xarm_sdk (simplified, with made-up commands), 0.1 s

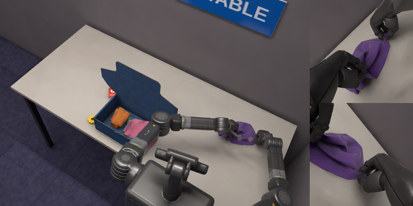R 676 -203 814, 2 2 -100, 92 39 3, 0, tips 15 48 120, 20 59 125, 4 56 124, -12 54 122, -28 56 109. L 615 -57 845, 1 -7 -100, -98 22 -2, 0, tips 16 -49 121, 24 -57 125, 3 -55 125, -13 -51 122, -27 -53 109. Base. Camera -364 -123 2297, 51 29 -81, 54 -84 4
right.set_servo_cartesian([675.9, -203.3, 814.4, 178.4, -0.3, 113.1])
right.set_gripper_position(0)
right.move_thumb(15.3, 48.3, 120.3)
right.move_index(20.2, 59.1, 124.9)
right.move_middle(4.4, 56.0, 124.2)
right.move_ring(-12.4, 53.5, 121.6)
right.move_little(-27.9, 55.6, 109.1)
left.set_servo_cartesian([615.4, -57.3, 844.6, -178.8, -4.0, -102.7])
left.set_gripper_position(0)
left.move_thumb(15.7, -49.5, 120.7)
left.move_index(24.1, -57.2, 125.4)
left.move_middle(3.5, -54.7, 124.6)
left.move_ring(-12.7, -50.7, 122.0)
left.move_little(-27.2, -52.7, 109.3)
base.move(0.0, 0.0, 0.0)

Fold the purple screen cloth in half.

right.set_servo_cartesian([674.8, -205.8, 822.7, 178.4, -0.2, 113.0])
right.move_thumb(19.2, 68.2, 109.3)
right.move_index(19.5, 41.4, 117.7)
right.move_middle(4.9, 49.1, 121.1)
right.move_ring(-12.5, 54.2, 121.6)
right.move_little(-27.9, 55.5, 109.1)
left.set_servo_cartesian([615.5, -57.5, 844.6, -178.8, -4.0, -102.7])
left.move_thumb(18.8, -71.1, 108.6)
left.move_index(20.1, -39.1, 117.3)
left.move_middle(4.1, -47.6, 120.6)
left.move_ring(-12.7, -51.1, 122.0)
left.move_little(-27.2, -52.6, 109.3)
base.move(-0.1, 0.2, 0.0)
